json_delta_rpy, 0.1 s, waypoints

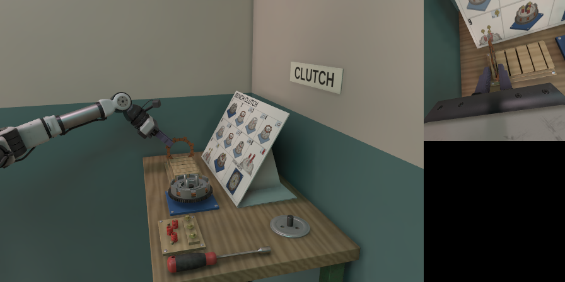R 837 327 101, 66 -25 -71, -36 -93 0, 18. Base. Camera 345 -682 464, 53 79 -31, 82 -57 -2

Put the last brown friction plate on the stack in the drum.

{"arm": {"position": {"x": 0.6, "y": -0.4, "z": -1.2}, "rotation": {"roll": 0.0, "pitch": -0.1, "yaw": 0.1}, "grip": 0.00}, "base": {"forward": 0.0, "left": -0.3, "turn_left": 0.0}}
